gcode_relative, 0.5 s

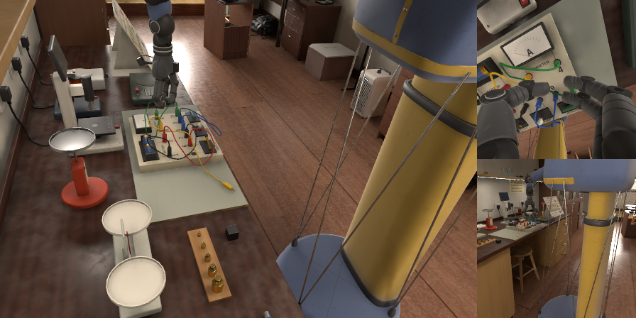R 682 -355 864, 1 1 -100, -38 -92 -1, 20, tips 0 -22 158, 15 21 160, -15 20 160. Base. Camera 733 730 1431, -24 -77 -59, -97 23 9

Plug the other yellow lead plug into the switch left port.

G91 G1 X-23.4 Y19.2 Z50.0 A-0.1 B0.1 C-4.2 S14.6
M100 (thumb) 0.0 2.5 -0.4
M100 (index) 0.0 -2.5 -1.1
M100 (middle) 0.0 -1.1 -0.5
